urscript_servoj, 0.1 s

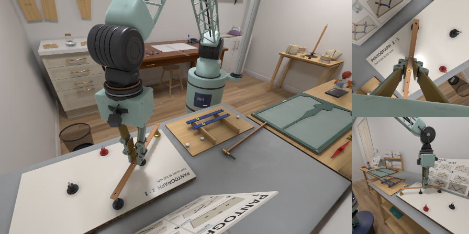R joints 10 45 85 0 51 -9, 894 -144 91, -1 0 -100, -1 -100 0, 17. Torso joints 37. Base. Camera 1213 64 512, -79 -19 -58, -26 97 3
servoj([0.1659, 0.7783, 1.4874, 0.0016, 0.8824, -0.1591])
rq_move(231)
set_torso([0.037])
set_base([0.000, 0.000, 0.0000])

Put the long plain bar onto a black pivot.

servoj([0.1653, 0.7778, 1.4902, -0.0008, 0.8771, -0.1590])
rq_move(254)
set_base([0.000, 0.000, 0.0004])
